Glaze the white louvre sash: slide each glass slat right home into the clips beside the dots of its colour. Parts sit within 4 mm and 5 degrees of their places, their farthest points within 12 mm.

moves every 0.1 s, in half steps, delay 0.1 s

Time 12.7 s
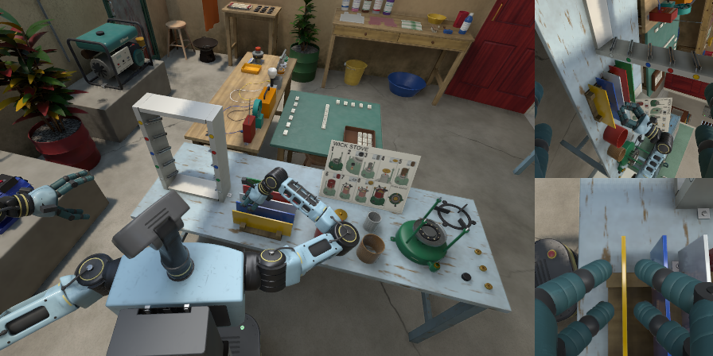C548 R491733419450585514526499597015t519484631i519516631m481516631r481484631e572702360 L369671376550555567526417549112t519566631i519434631m481434631r481566631e341689280

R577558476508504497500
R577562476508504497500
R563566481
R546566485504502499500 L499500498
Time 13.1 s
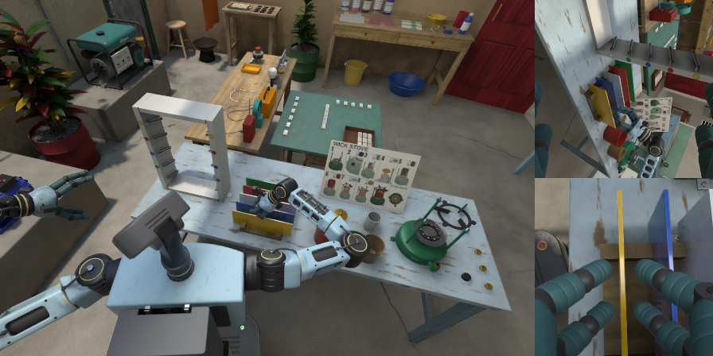C548 R502741416451585518528496596015t519484631i519516631m481516631r481484631e578699349 L369671376550555567526417549112t519566631i519434631m481434631r481566631e341689280

R528564490
R515558495
R506550498
R501542497
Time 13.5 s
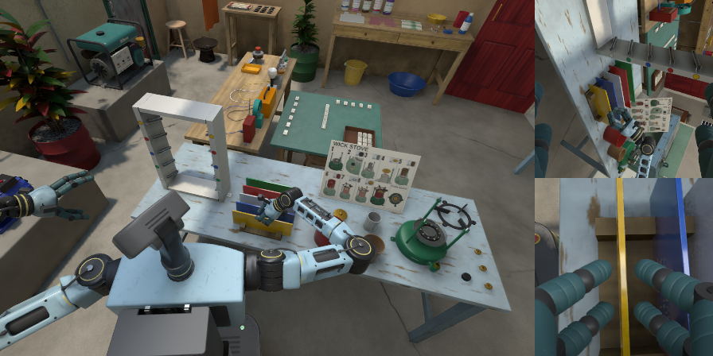C548 R506751414451585519528495596015t519484631i519516631m481516631r481484631e579697343 L369671376550555567526417549112t519566631i519434631m481434631r481566631e341689280

R499528498
hold
hold
hold
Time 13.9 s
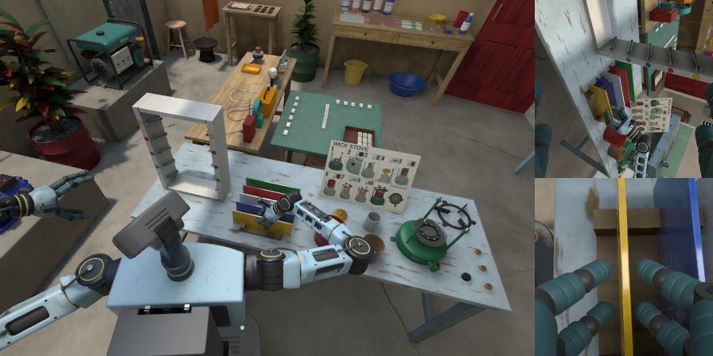C548 R506755414451585519528494596015t519484631i519516631m481516631r481484631e579698343 L369671376550555567526417549112t519566631i519434631m481434631r481566631e341689280

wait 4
R500500500
hold
hold
Rt500506500i500495500m500495500r500505500
hold
Rt500506500i500495500m500495500r500505500
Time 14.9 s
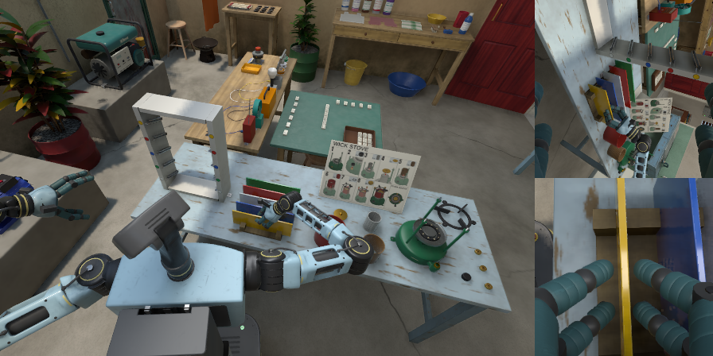C548 R506756414451585519528494596010t519487631i519514631m481514631r481486631e579699343 L369671376550555567526417549112t519566631i519434631m481434631r481566631e341689280

Rt500506500i500495500m500495500r500505500
Rt500506500i500495500m500495500r500505500
Rt500501500i500499500m500499500r500505500
Rt500506497i500492496m500492496r500507497
